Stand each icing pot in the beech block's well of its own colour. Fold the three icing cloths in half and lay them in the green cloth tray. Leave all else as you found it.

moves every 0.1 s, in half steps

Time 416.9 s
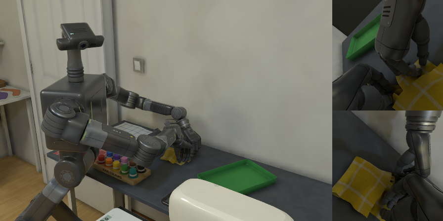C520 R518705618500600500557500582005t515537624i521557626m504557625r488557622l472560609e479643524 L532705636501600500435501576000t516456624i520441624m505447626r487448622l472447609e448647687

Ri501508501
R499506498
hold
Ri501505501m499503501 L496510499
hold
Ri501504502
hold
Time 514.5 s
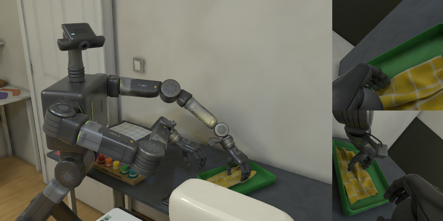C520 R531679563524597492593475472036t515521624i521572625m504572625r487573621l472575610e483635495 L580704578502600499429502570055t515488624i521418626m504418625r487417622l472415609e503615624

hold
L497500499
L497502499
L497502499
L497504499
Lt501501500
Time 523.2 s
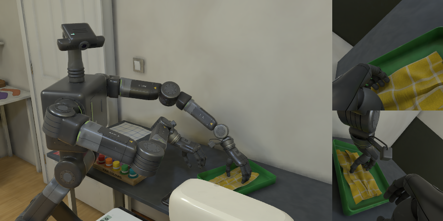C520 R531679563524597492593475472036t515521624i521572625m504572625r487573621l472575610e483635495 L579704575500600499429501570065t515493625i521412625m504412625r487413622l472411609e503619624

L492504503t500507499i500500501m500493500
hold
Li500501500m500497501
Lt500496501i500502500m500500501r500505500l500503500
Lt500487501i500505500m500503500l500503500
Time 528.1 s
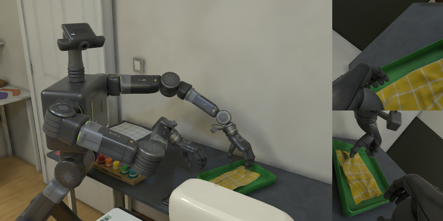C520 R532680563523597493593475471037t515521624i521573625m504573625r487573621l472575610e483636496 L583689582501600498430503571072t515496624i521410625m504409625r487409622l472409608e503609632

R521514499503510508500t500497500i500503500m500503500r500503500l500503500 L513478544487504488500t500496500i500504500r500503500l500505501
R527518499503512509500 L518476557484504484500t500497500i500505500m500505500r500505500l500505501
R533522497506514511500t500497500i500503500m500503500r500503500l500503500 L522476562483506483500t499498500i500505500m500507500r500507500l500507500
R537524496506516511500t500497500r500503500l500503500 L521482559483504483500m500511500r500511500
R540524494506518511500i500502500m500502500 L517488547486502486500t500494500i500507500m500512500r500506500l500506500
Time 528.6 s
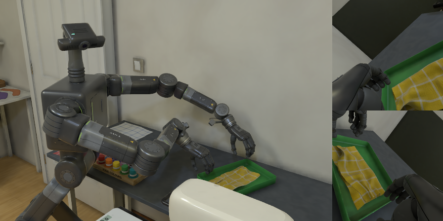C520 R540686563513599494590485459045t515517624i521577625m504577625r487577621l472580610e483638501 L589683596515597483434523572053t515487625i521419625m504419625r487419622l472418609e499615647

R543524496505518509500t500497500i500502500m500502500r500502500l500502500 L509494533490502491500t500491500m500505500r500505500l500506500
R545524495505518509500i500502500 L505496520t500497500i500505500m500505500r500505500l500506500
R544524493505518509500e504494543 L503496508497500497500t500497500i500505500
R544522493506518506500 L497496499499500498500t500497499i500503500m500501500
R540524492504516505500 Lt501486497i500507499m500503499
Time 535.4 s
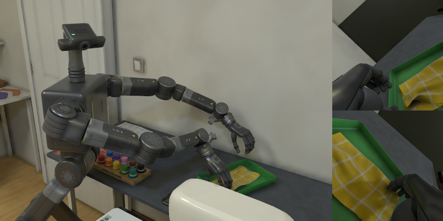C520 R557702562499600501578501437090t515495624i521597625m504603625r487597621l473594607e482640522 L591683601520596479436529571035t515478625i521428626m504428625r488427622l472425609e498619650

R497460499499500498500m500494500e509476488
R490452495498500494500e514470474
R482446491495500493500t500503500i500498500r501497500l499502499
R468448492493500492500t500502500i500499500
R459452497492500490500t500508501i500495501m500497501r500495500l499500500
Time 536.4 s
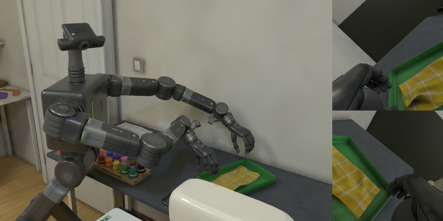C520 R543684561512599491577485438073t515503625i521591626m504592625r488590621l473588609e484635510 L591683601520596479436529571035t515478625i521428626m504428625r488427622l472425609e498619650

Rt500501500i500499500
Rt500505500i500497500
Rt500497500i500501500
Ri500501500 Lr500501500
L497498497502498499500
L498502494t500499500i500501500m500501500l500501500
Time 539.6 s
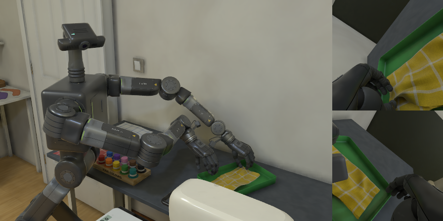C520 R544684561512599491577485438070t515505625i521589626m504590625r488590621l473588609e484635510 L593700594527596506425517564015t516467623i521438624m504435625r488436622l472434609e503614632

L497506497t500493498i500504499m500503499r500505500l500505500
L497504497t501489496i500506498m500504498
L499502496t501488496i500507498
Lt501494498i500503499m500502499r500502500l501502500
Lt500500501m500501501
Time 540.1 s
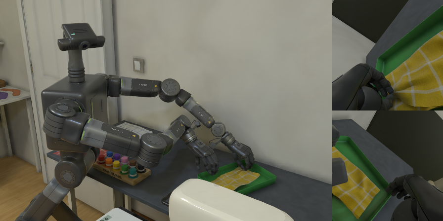C520 R544684561512599491577485438070t515505625i521589626m504590625r488590621l473588609e484635510 L593702593527596506425517564001t516457620i521443623m504440623r488441622l472439609e503617632

Lt500502501i500500501m500500501
Lt500504502r500501500l500501500
Lt500504502m500500501r500502500l500502500
Lt500505502i500499501
Lr500502500l500502500
Lr500502500l500502500
hold
Lt500502500
Lt500497499i500502499m500502499
Lt500492498i500505499m500503499
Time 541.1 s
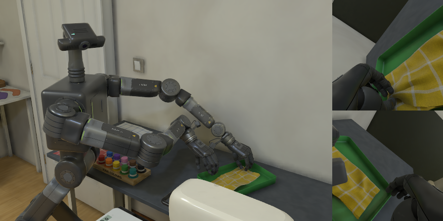C520 R544684561512599491577485438070t515505625i521589626m504590625r488590621l473588609e484635510 L593702593527596506425517564008t516464623i521442625m504440625r488445622l473444609e502617632

Lt501490497i500506498m500503499
hold
Lt501494498m500502500r500501500l500501500
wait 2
L497492499503500501500t500494498i499504499r500501500
L499490496506500504500
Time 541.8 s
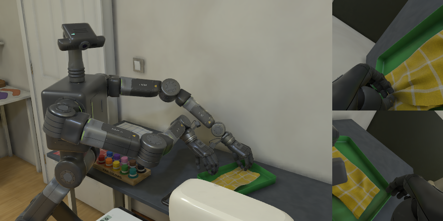C520 R544684561512599491577485438070t515505625i521589626m504590625r488590621l473588609e484635510 L593702593527596507425516564000t516458622i521444624m504444624r488446622l472445609e503616631

L498486494508498506500i500505499l500501500
L498484494508498506500
L500482494510500505500t501493498m500502500r500501500
L500486494510500505500
L499488496508500504500i499505498m500502499
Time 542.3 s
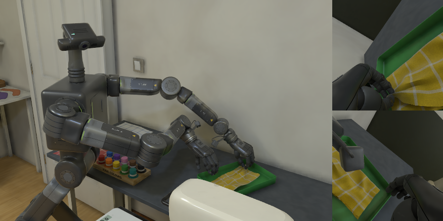C520 R544684561512599491577485438070t515505625i521589626m504590625r488590621l473588609e484635510 L593699593522597514424507565000t516458623i521445625m504444625r488448622l472446609e504612625

L497490499505500502500t500492498i499506498m500502499r500501500l500501500
hold
hold
Lt501492497i500507498m500503499r500501500l500501500
hold
L497500497l500501500
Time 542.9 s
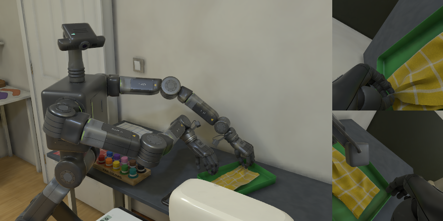C520 R544684561512599491577485438070t515505625i521589626m504590625r488590621l473588609e484635510 L593698593521596517424505565000t516458623i521444625m504445625r488449622l472447609e504611624

L497502497i499508497
L497506497r500501500
L499508496499500498500
L500508494e498526505
Re503492501 L501508491499502498500e497528503
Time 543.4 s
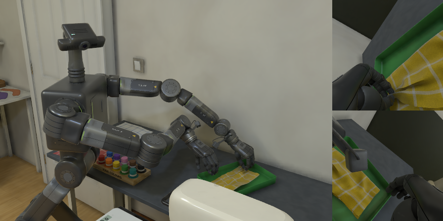C520 R543684561512599491577485438070t515505625i521589626m504590625r488590621l473588609e484635510 L594700592521596516424506565000t516458623i521444625m504445624r488450622l472448609e503614624

L503508490e494530496
L504506486499500498500
L504504488499500498500
L504502488
L501502491499502498500
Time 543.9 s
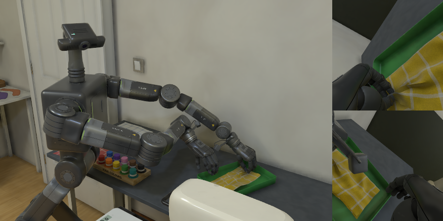C520 R544684561512599491577485438070t515505625i521589626m504590625r488590621l473588609e485634510 L596702589522596515425507565000t516458623i521444625m504446624r488450622l472448609e503621622

L499500492
L501498496
hold
hold
L495496498499500498500
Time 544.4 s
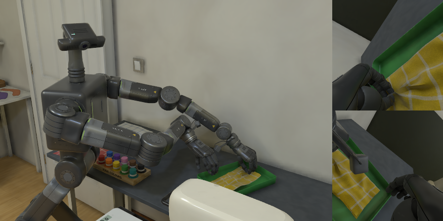C520 R544684561512599491577485438070t515505625i521589626m504590625r488590621l473588609e485634510 L596703588523596515425508566000t516458623i521444625m504446624r488450622l472448609e502623621

L498496494495500491500t500493498i500506498r500499500l500499500
L502496493490502484500t500499499i500502499m500499500r500495500l500496500
L499498496487502481500t499508501i500495500m500494501r500490500l499492500
L495498498485502480500t499507501i500497500m500496501r500492500l500493500
L495494498490502484500t499513501i500491500m500492500r500492499l501492500
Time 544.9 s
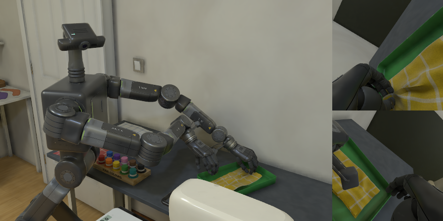C520 R544684561512599491577485438070t515505625i521589626m504590625r488590621l473588609e485634510 L597703587537593505428525565008t515464624i521441625m504441625r488441622l472440609e502623627

L497496497497502491500t500505501i500497500m500497500r500496500
L500496494502502499500t500509500i500493500m500493500r500492500l500492500
R497498497 L500498494508502504500t500503500i500498500m500497500r500496500l500496500
L500498494512502509500t500507500i500494500m500494500r500493500l500493500
L500498494515502512500i500498500m500498500r500498500l500497500
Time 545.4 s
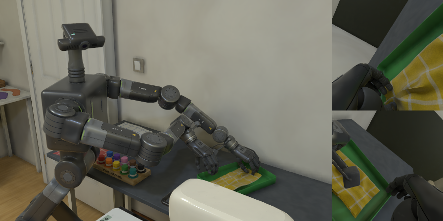C520 R543684561512599491577485438070t515505625i521589626m504590625r488590621l473588609e485634509 L598703586535593509429520568025t514473624i521433625m504433625r488432621l473431609e502624625

L502500493515502512500t501507500i500496500m500496500r500496500l500496500
L500500494514502510500t501506500
L497498497508502506500
Lt501504501
Lt501501500r500501500l500501500
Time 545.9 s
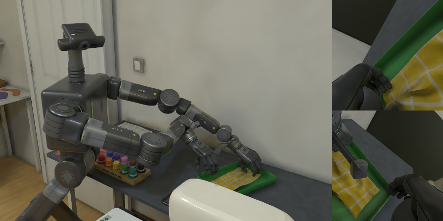C520 R543684561512599491577485438070t515505625i521589626m504590625r488590621l473588609e485634510 L598703586530594516430510570034t515479624i521430625m504430625r488430621l473428609e502626619

Lt501494500i500503500m500501500r500506500l500505500
L496498499502500499500t501492499i500504499r500505500
L495500498507502502500t500494500i500502500r500502500l500502500
L494500496512504504500t500502500i500497500m500498500r500495500l500496500
L495500498512504504500t500507501i500494501m500496501r500492500l500492500
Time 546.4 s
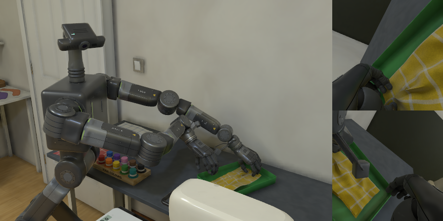C520 R543684561512599491577485438070t515505625i521589626m504590625r488590621l473588609e485634510 L598704586528594521431505572028t515474624i521432625m504430625r488432621l472430609e501627616

L494500500508502504500t500506500i500496500m500497500r500495500l500494500
L494498502503502503500t500508500i500492500m500495500r500494500l500494500
L494500502t500503500i500494500m500498500r500498500l500498500
L494500502500502500500t500505500i500491500m500495500r500495500l500496500
L492498503500504500500t500502500i501492501m500497500r500497500
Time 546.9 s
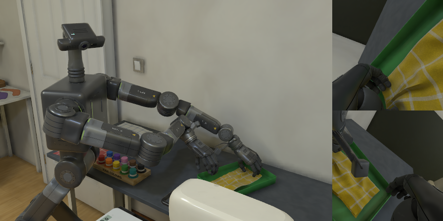C520 R543684561512599491577485438070t515505625i521589626m504590625r488590621l473588609e485634510 L597704587527594523432502573043t515482624i520425625m504424625r488424622l472422609e501628614

L492498503t500504500i501490501m500496500r500495500l500495500
Lr500497500l500497500
L494500502502502499500t500504500i501492500m500496500r500496500l500496500
L492500503
L492500503501502502500t500504500i501494500m500496500r500496500l500496500
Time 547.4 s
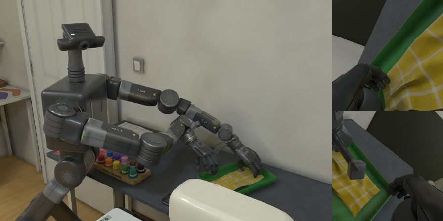C520 R543684561512599491577485438070t515505625i521589626m504590625r488590621l473588609e485634510 L597704587528593522434502575055t515487624i521414625m503419625r487419622l472417609e501626617

L492500503
L492500501500502500500t500504500i500496500m501496500r500496500l501498500
L492500503l500498500
Lt500504500i500496500m500496500r500497500l501499500
L494498502503502501500t501505500i501497500r500498500l500497500
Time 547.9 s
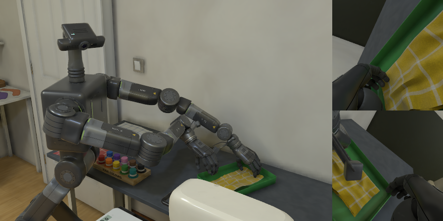C520 R543684561512599491577485438070t515505625i521589626m504590625r488590621l473588609e485634510 L596704588528594522434502575063t514490624i521411625m504415625r487414622l472413609e502625619

L494498502t501507500i501496499m500497500r500497500l500496500
L494498502l500499500
L494498502500502500500t500505500i501496500m500496500r500496500l500497499
L494498502i501498500m500497500
L492498503t500505500i500497500m500496500r500496500l500494498
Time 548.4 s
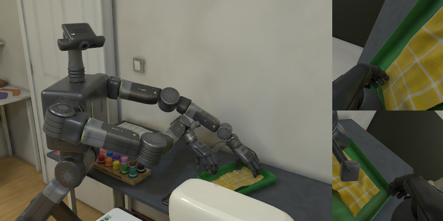C520 R543684561512599491577485438070t515505625i521589626m504590625r488590621l473588609e485634510 L596704589528594522436501576075t515498624i521406625m504409625r487409622l472408608e502625620

Li500498500l500497499
Lt500504500m500498500r500498500l500498499
L496494499t500504500i500498501m500498500r500497500l500498499e500508506
L497488499i500497500m500497500r500497500l500497499
L499480496t500501500i500498500
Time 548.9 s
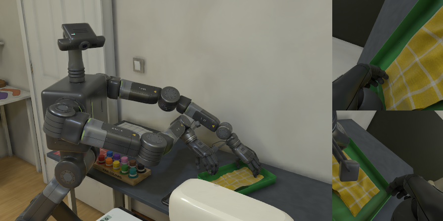C520 R543684561512599491577485438070t515505625i521589626m504590625r488590621l473588609e485634510 L596703589528594522436501576085t515504624i521402625m504406625r487405622l473405607e502624622

L499466496496500501500t500499500i500501500
L496454499492500503500i500502500r500499500
L494442506484500502500
L490438514478500499500t500496500i500503500m500503500r500503500l500501501
L486440526475498500500t500495501m500501500l500503501
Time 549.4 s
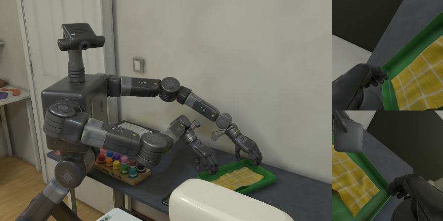C520 R543684561512599491577485438070t515505625i521589626m504590625r488590621l473588609e485634509 L595690591527596510435510576080t515500624i521405625m504406625r487405622l472404607e503615632

L482448532473498501500t500487501i500507501m500504500r500507500l500506502
L477460538475498500500t500496500i500505500m500504500r500503500l500502501
L477472538478498499500t500498499i500505500m500505500r500505500l499501501
L485482524487498498500t500503500i500499500m500501500
Lt501488500i500506500m500504500l500501500
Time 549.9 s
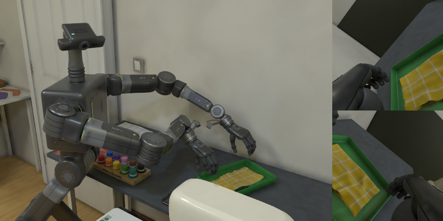C520 R543684562512599491577485438070t515505625i521589626m504590625r488590621l473588609e485634509 L591682599528596493434524571069t515495625i521410626m504411625r487412622l472410609e498613651

Lt500499500i500502500m500502500
Lt500493500i500504500m500502500
Lt500505500i500499500
hold
R496496501500498500500 L494496500
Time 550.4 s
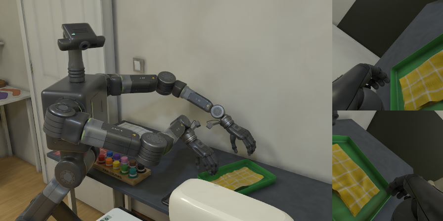C520 R543684561512599491577485438070t515505625i521589626m504590625r488590621l473588609e485634509 L591683598527596493434524571064t515492625i521414626m504413625r487413622l473411609e498613651

R492496503500494500500 L492494501501502502500
R489494504500490500500r500499500l499503499 L488492502501504502500t500498500i500501500m500501500
R483494506500484500500t500505500i500497500m500498500 L482492502501504502500t500493500i500504500m500502500
R478492510501478502500t500499500i500500499m500499500r500499500l499502499 L476490504501506502500t500499500i500501500m500501500r500501500l500501500
R472490512501472502500t500506500i500496500m500497500r500499500 L472488505501508502500t500495500i500503500m500503500
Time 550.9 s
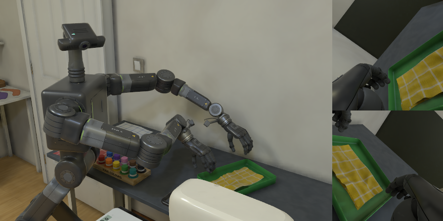C520 R540683564512599493585486450067t515506625i521588625m504589625r488589621l473588610e485634506 L587681600525596492437522574059t515489625i521416626m504414625r487413622l473412609e497611654

R469490515501468502500t500499499i500499500m500499500r500498500 L468488507501510504500t500503500i500499500m500501500r500502500l500501500
R468490518501466502500t500503500i500497501m500499500r500499500 L465488508501510504500r500501500
R469490515501466502500t500498500i500501500m500499500r500499500l499503499 L465488508501510504500t500503500i500499500r500501500l500501500
R469488515501466502500r500499500 L467488507501510504500
R467488516501466504500t500499500i500501500l499504499e500486475 L467488507501510504500i500501500m500501500r500501500l500501500e486502526
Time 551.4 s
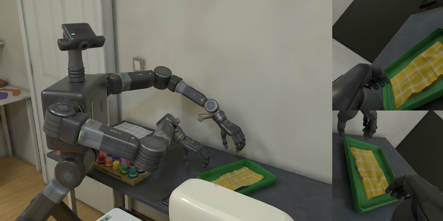C520 R532681569512599497597487479064t515507625i521587625m504587625r488588621l473587610e484633498 L578679602521597491443520580061t515491625i521415626m504415625r487414622l473413609e493608661

R468490518501466504500r500499500e500484477 L467488507501510504500t500494500i500504500m500502500
R468488518501464502500t500501500i500499500r500498500l500501499 L465492508502510506500t500501500i500501500m500501500r500502500l500501500
R469490515501466502500t500507500i500496500m500498500l500499500 L465492504501510504500t500494500i500504500m500503500
R469488515501466502500t499500500i500501500m500499500l500498500 L463492504501512504500t500501499i500499500m499500500r500501500
R469490515501466504500t500507500i500497500m500497500 L463492504503512503500m499500500
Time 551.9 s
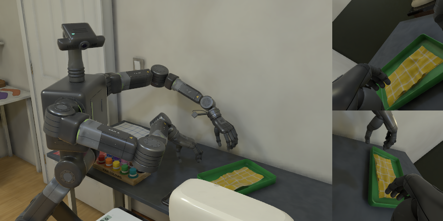C520 R524678574510599501599490511060t515510625i521586626m504585625r488586621l473587609e484630492 L569677604517598491451516586055t515488625i521418626m504417625r487416622l473414609e489607668

R469492519501466504500t500499500i500499500m500499500r500499500l500499500 L465494502504510505500m500499500
R467492522501466502500 L465496502504510505500
R466494525499466503500e502488495 L465498502501510504500
R465498527499466503500e504486499 L463500502503512503500
R466500529499466503500m500499500r500499500 L463500502504512505500
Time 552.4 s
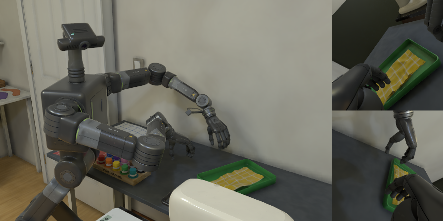C520 R515678581507600503591492542059t515510625i521584626m504584625r488585621l473587609e484627489 L559677605513599492459512591057t515489624i521417626m504417625r487416622l473414609e486606672

R466500531499466503500 L464498500504510505500
R466500531499464503500 L464498500503510503500
R466500529498464501500 L464498500503512503500
R466500529498466501500t500502500i500499500l500499500 L464500500504512505500
R466500531499466503500t500506500i500497500m500498500 L464500500504510505500
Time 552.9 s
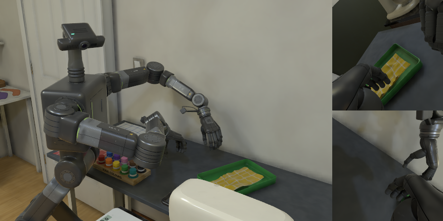C520 R506678589505600502573495569058t515511625i521583626m504584625r488584621l473586609e485626491 L550678606508600495468508595057t515489624i521417626m504417625r487416622l473414609e483605675

R466500531499466503500t500501500i500499500m500499500 L464500500503510503500
R466500531497466503500t500498500m500501500 L462500501503512503500
R466500529497466503500t500497500m500501500r500499500e509482525 L462500501504512505500
R466500529499466503500e508482523 L464498500504510505500
R466500531499466503500 L464498500503510503500i500501500m500501500r500501500l500501500
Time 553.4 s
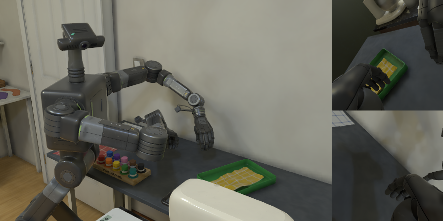C520 R497679598502600501547498588057t515511625i521582626m504583625r488583621l473586609e486622496 L541678606504600497478504597057t515489624i521417626m504417625r487416622l473414609e481604678

R466500529498466501500 L464500500503512503500
R466500529498468501500m500499500l500499500 L464500500504512505500
R469500528499470503500 L468500499503510503500
R473500524499472503500 L470500500501508504500
R477500519501478502500 L475498500501506504500
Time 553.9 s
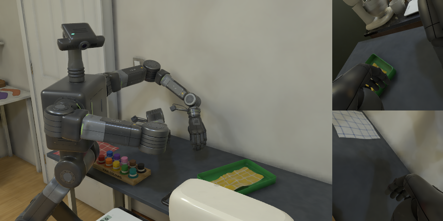C520 R490680605500600499522501598057t515511625i521582626m504583625r488583621l473585609e488620503 L533679607501600499486501599057t515489624i521418626m504418625r487417622l473415609e479604680

R483498512500484500500 L482498498503506501500
R488498508500490500500 L489498498
R493498505500494500500 L493498498
hold
hold
hold
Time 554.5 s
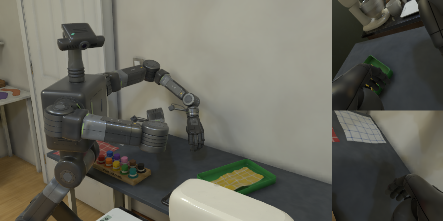C520 R488680607500600499513501599057t515511625i521582626m504583625r488583621l473585609e488620506 L530679607501600500489500599057t515489624i521418626m504418625r487417622l473415609e478603680

B500501505
B499504515
B498506527
B497508536
B497511546
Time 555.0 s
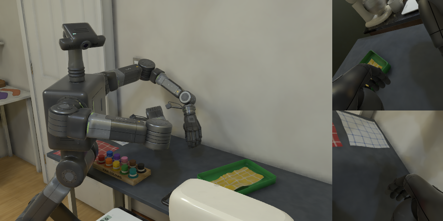C520 R484680615500600499506501600057t515511625i521582626m504583625r488583621l473585609e492620514 L527679618501600500482500598057t515489624i521418626m504418625r487417622l473415609e469603687

B496513554
B495515562
B494516567
B494517573
R497498497 B494517577
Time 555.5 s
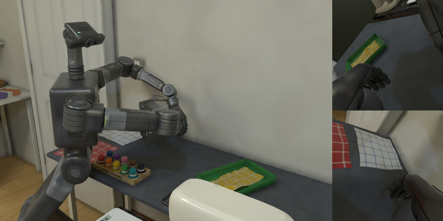C520 R468680640500600499482501598057t515511625i521582626m504583625r488583621l473585609e499620543 L509679652501600500459500591057t515489624i521418626m504418625r487417622l473415609e437603706

B494518579
B493519580
B493518579
B494517576
B494516571
